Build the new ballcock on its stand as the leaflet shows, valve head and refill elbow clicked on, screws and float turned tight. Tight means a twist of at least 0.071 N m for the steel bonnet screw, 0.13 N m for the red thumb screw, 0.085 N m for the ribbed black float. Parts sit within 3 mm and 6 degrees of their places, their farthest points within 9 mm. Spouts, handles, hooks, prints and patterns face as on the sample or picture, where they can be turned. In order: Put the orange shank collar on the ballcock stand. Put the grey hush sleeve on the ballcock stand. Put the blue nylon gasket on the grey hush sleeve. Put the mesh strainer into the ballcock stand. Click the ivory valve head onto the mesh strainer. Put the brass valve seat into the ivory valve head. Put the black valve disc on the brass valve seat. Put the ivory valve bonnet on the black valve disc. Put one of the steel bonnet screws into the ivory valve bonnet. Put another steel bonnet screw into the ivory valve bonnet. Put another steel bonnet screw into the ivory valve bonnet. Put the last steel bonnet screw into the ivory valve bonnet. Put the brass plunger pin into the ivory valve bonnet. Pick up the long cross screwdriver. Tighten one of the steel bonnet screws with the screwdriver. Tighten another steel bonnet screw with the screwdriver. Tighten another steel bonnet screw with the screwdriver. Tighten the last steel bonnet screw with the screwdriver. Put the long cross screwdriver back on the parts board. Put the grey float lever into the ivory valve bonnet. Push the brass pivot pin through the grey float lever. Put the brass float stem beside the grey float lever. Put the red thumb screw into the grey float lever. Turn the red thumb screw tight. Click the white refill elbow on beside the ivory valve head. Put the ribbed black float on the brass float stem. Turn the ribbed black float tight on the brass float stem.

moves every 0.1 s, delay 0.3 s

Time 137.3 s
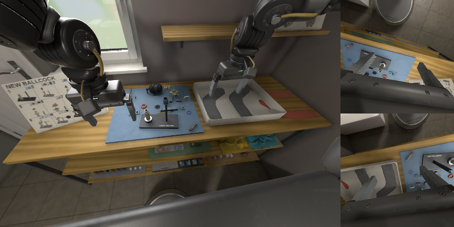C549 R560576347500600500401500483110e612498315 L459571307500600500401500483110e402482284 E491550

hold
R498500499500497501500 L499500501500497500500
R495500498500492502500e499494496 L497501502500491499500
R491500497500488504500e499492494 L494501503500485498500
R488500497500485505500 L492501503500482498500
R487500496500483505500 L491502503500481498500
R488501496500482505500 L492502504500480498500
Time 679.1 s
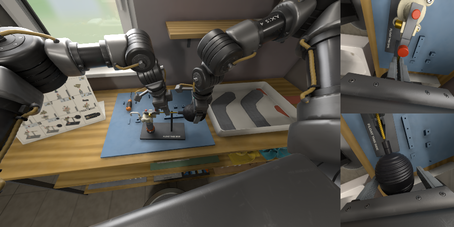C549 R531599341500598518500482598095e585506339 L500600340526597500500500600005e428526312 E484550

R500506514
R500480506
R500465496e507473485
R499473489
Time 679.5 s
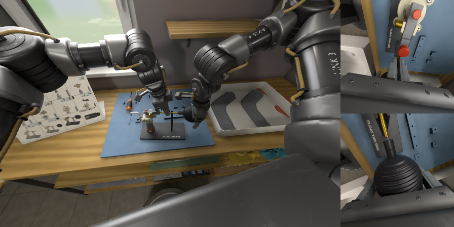C549 R531609342500599517501483599095e584513342 L500600340526597500501500600005e428526311 E484550

R500493487
R500519494
R500533503
R500526510
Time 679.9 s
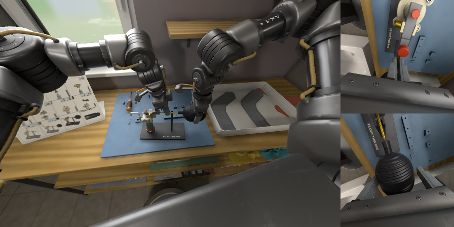C549 R531599341500598518500482598095e585506339 L500600340526597500500500600005e428526312 E484550

R500506513
R500480506
R500465496e507473485
R499473490
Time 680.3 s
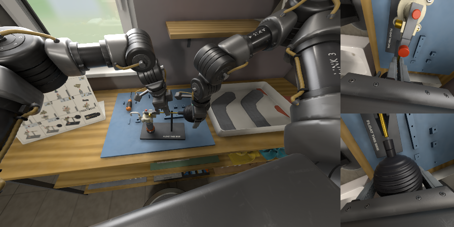C549 R531609341500599517501483599095e584513342 L500600340526597500501500600005e428526311 E484550

R499493488
R500518494
R500533504
R501527509
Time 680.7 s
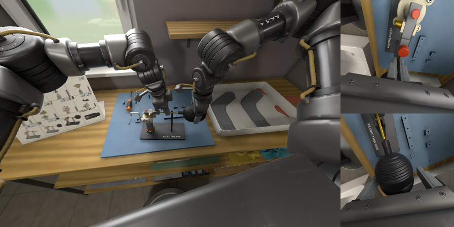C549 R531599340500598518500482598095e585506339 L500600340526597500501500600005e428526312 E484550

R500507510
R500480504
R500467497
R499485495e501486493
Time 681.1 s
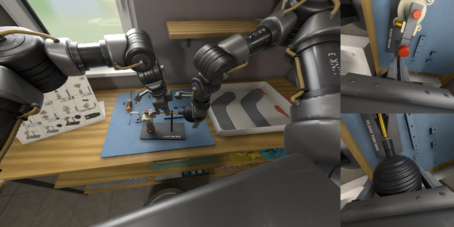C549 R531608341500599517500483599095e583513342 L500600340526597500501500600005e428526311 E484550

R499512498
R499518501
R500509501
R500501499
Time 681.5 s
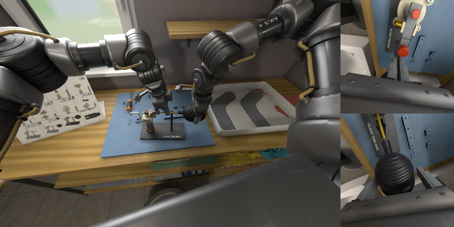C549 R531601342500598518500482598095e585507340 L500600340526597500500500600005e428526312 E484550

hold
hold
hold
R500500501500500500496
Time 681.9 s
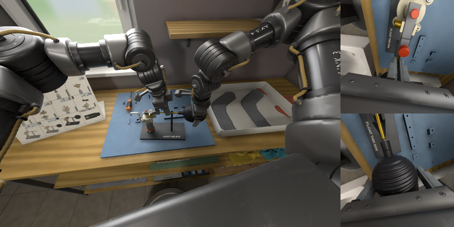C549 R531606341500599517501483599095e584510341 L500600340526597500501500600005e428526311 E484550

R500500500
R500500500500500500496
R500500500500500500496
hold
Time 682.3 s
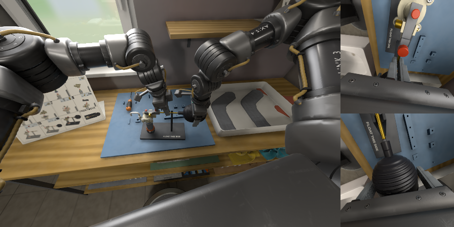C549 R531606341500598517500483598094e584510341 L500600340526597500501500600005e428526311 E484550

R500499500500500500496
hold
hold
R499500500500500500496
hold
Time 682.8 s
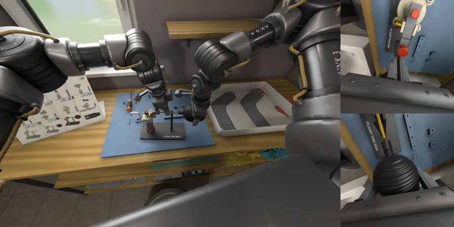C549 R531606341500599517500483599086e584510341 L500600340526597500500500600005e428526311 E484550

hold
R500500499496500500500
R500500497492500500500
R500500498493500500500
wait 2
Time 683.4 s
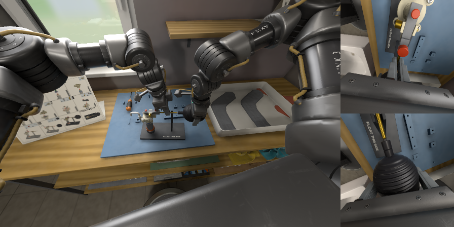C549 R531606341500599515500485599086e584511341 L500600340526597500500500600005e428526312 E484550

hold
R499499498495500500500
R499500497491500500500
R500500498493500501500
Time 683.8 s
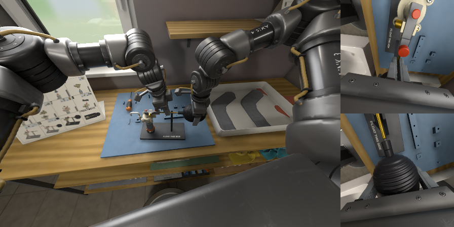C549 R531606341500600509500491600086e586512341 L500600340526597500500500600005e428526311 E484550

hold
R499499500499500500500
R499499500
hold
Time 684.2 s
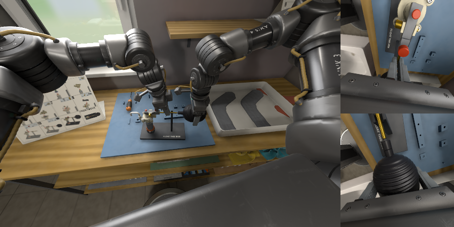C549 R531606340500600501500499600086e587513341 L500600340526597500500500600005e428526311 E484550

hold
R500499499496500500500
R500499497492500500500
R499500498493500501500
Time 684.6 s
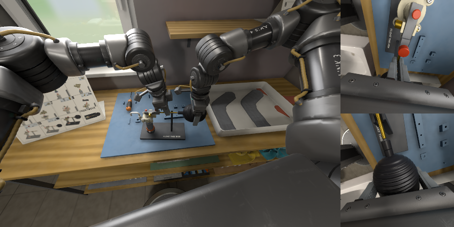C549 R531606340500600500500500600086e587513341 L500600340526597500500500600005e428526312 E484550

R499500499
hold
R500499500500500500500
hold
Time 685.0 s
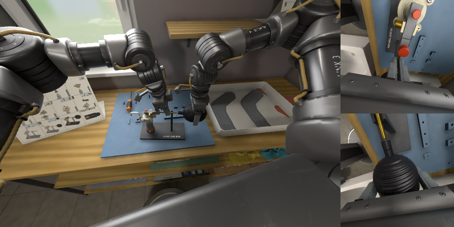C549 R531606339500600492500508600086e588514342 L500600340526597500500500600005e428526311 E484550

hold
hold
R499499500500500500510
hold
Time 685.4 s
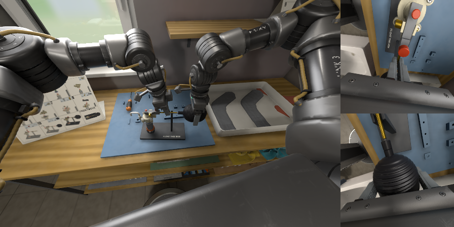C549 R531606339500600492500508600086e588514342 L500600340526597500500500600005e428526312 E484550

hold
R500500499
hold
hold
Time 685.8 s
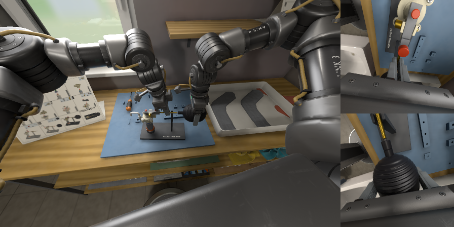C549 R531606339500600492500508600090e588514342 L500600340526597500500500600005e428526312 E484550

R500499500501500500500
R500495501505500500500
R500491501509500500500
R501487501512500500500
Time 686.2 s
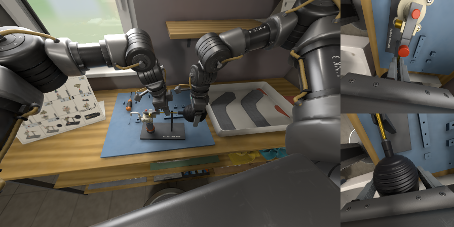C549 R531606339500600492500508600096e588514342 L500600340526597500501500600005e428526312 E484550

R501486501514500500500
R500487502513500500500e494482493
R500491500510501500500
R500496497
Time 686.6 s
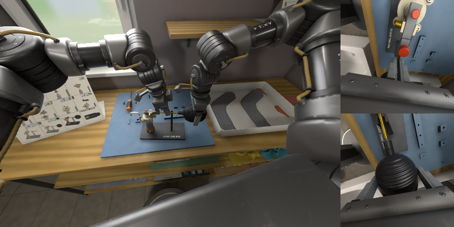C549 R531603340500600503500497600096e588511340 L500600340526597500501500600005e428526312 E484550

R500503495
R500520499
R500534505
R500527511
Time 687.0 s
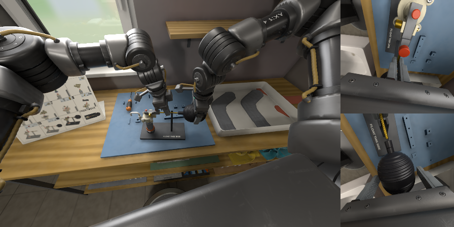C549 R531599340500598517501483598096e585505338 L500600340526597500501500600005e428526312 E484550

R500506513
R500480506
R500465496e506473485
R500473489501500500500
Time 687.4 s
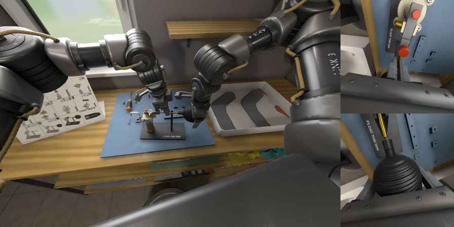C549 R531608341500599517501483599096e583513342 L500600340526597500501500600005e428526311 E484550

R499492487
R500518494
R500534504
R501527511
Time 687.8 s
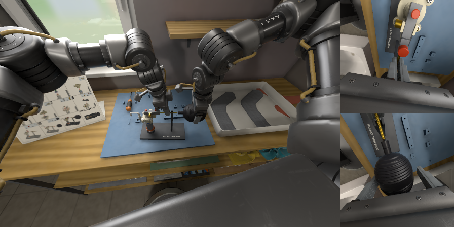C549 R531599340500598518501482598096e585506339 L500600340526597500501500600005e428526312 E484550

R500506513
R500480506
R500465496e507473485
R499472489
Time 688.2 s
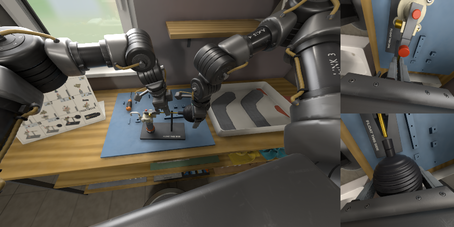C549 R531608341500599517501483599096e583513342 L500600340526597500501500600005e428526311 E484550

R499492486
R499518493
R500534504
R501527511
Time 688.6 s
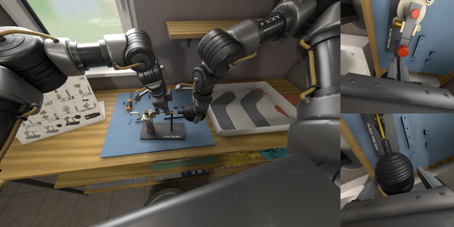C549 R531599341500598518501482598096e586506339 L500600340526597500500500600005e428526312 E484550

R501506513
R500480506
R500465496
R499472489e503477488
